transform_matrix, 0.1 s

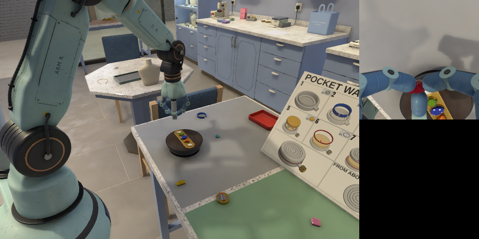R 439 34 85, -1 -1 -100, 27 -96 1, 10, tips 0 -13 132, 11 6 132, -11 7 132. Camera -71 -554 534, 58 64 -51, 72 -69 -5
matrix: 0.963 0.268 -0.010 0.439 0.268 -0.963 -0.009 0.034 -0.012 0.006 -1.000 0.085; gripper: 0.010; thumb: 0.000 -0.013 0.132; index: 0.011 0.006 0.132; middle: -0.011 0.007 0.132

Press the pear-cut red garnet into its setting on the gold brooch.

matrix: 0.999 0.032 -0.012 0.428 0.032 -0.999 -0.006 0.012 -0.012 0.005 -1.000 0.081; gripper: 0.000; thumb: 0.000 -0.012 0.131; index: 0.009 0.005 0.130; middle: -0.009 0.005 0.130
